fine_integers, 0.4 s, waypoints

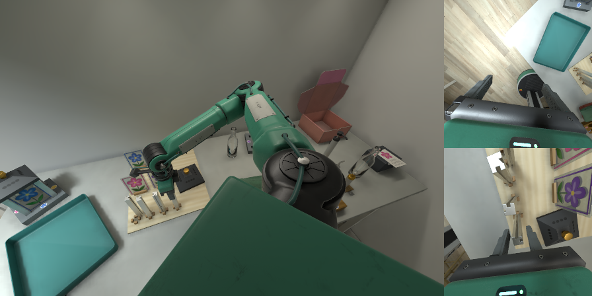R 455 -246 135, 0 0 -100, 77 -64 0, 36. L 590 384 462, 0 0 -100, 0 -100 0, 110. Base. Head -57 44. Camera 100 -68 721, 39 -60 -70, -84 -55 0
45537,-24596,13511,-28387,-13393,24,3627,59047,38383,46235,31400,13,-35,11000,0,0,0,-9927,7753

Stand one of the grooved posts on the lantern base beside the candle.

45519,-24579,13450,-28387,-13391,25,27,59055,38384,46233,31409,13,-35,11000,-2,0,-1,-9925,7753
